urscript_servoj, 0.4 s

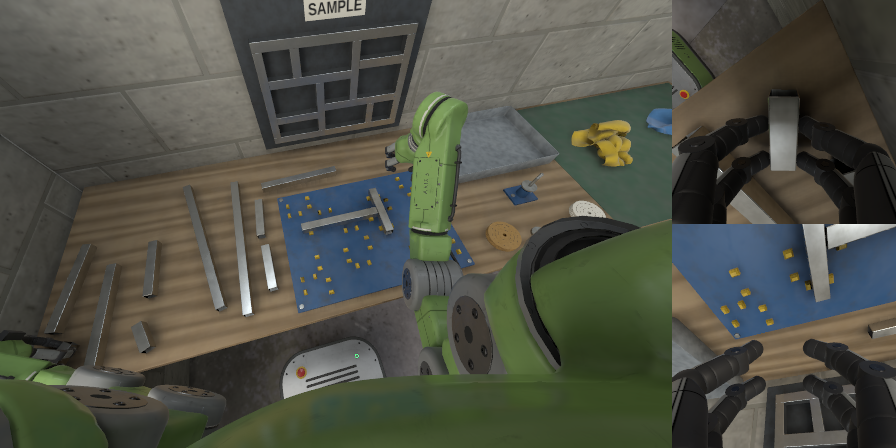R joints 16 -16 75 73 133 131 42, 566 -332 168, 44 -12 -89, 27 96 0, 34, tips 18 -25 146, 18 25 146, -18 25 146, -18 -26 146. L joints 64 2 57 48 57 -138 -135, 319 614 18, 6 -4 -100, 56 83 0, 23, tips 18 19 147, 18 -20 147, -18 -19 147, -18 19 147. Torso joints 677. Base. Camera 125 -16 681, 49 -13 -86, -25 -97 1
servoj([0.2869, -0.2725, 1.3142, 1.2666, 2.3176, 2.2918, 0.7296]) # right
rq_move(186) # right
set_thumb([0.018, -0.025, 0.146]) # right
set_index([0.018, 0.025, 0.146]) # right
set_middle([-0.018, 0.025, 0.146]) # right
set_ring([-0.018, -0.026, 0.146]) # right
servoj([1.1256, 0.0379, 1.0027, 0.8410, 1.0017, -2.4031, -2.3478]) # left
rq_move(208) # left
set_thumb([0.018, 0.019, 0.147]) # left
set_index([0.018, -0.020, 0.147]) # left
set_middle([-0.018, -0.019, 0.147]) # left
set_ring([-0.018, 0.019, 0.147]) # left
set_torso([0.677])
set_base([0.000, 0.000, 0.0000])

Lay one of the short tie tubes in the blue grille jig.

rq_move(187) # right
set_index([0.018, 0.024, 0.146]) # right
servoj([1.1253, 0.0364, 1.0031, 0.8416, 1.0018, -2.4030, -2.3476]) # left
rq_move(246) # left
set_thumb([0.018, -0.001, 0.138]) # left
set_index([0.018, 0.007, 0.134]) # left
set_middle([-0.018, 0.007, 0.134]) # left
set_ring([-0.018, -0.007, 0.134]) # left
set_base([0.000, 0.000, -0.0001])
